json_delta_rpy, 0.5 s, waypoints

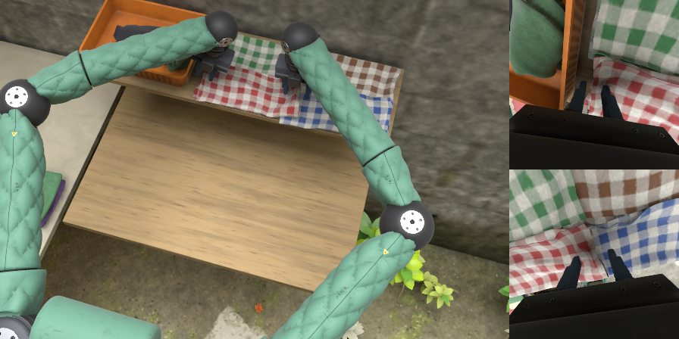R 901 -176 399, 0 -4 -100, 1 -100 4, 50. L 898 86 381, 0 25 -97, 1 -97 -25, 28. Base. Camera -19 -317 1705, 45 12 -89, 28 -96 1

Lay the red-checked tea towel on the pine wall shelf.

{"right": {"position": {"x": -0.3, "y": -15.0, "z": 9.9}, "rotation": {"roll": -0.3, "pitch": 0.1, "yaw": 0.0}}, "left": {"position": {"x": -0.9, "y": 1.9, "z": 10.8}, "rotation": {"roll": -0.6, "pitch": -0.1, "yaw": 0.0}}}
